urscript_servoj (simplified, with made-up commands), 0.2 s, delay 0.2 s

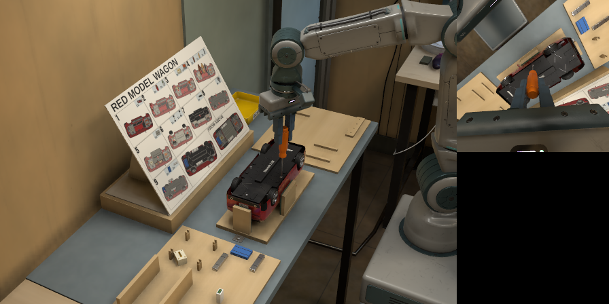R joints -25 -1 -4 107 0 74 -128, 415 134 216, 1 0 -100, 51 86 0, 17. Torso joints 368. Camera -48 1219 983, 40 -72 -57, -88 -48 -2
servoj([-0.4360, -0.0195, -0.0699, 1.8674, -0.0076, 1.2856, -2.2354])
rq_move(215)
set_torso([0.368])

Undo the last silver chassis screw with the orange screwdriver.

servoj([-0.4129, -0.0245, -0.0489, 1.8721, -0.0049, 1.2869, -1.2575])
rq_move(254)
